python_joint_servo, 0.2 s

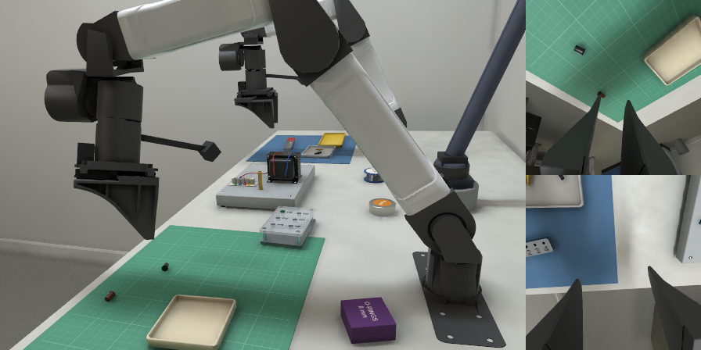R joints 1 24 76 79 90 -2, 398 -293 968, 1 1 -100, -5 100 1, 75. L joints 0 36 65 77 108 33, 461 333 939, 5 32 -95, -57 79 23, 28. Camera 190 781 1169, 21 -93 -31, -98 -21 -6
right.servo_j([0.020, 0.419, 1.328, 1.382, 1.564, -0.027])
right.gripper.move(0.075)
left.servo_j([-0.006, 0.620, 1.135, 1.335, 1.891, 0.584])
left.gripper.move(0.028)

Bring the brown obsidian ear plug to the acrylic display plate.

left.servo_j([-0.006, 0.638, 1.134, 1.299, 1.959, 0.699])
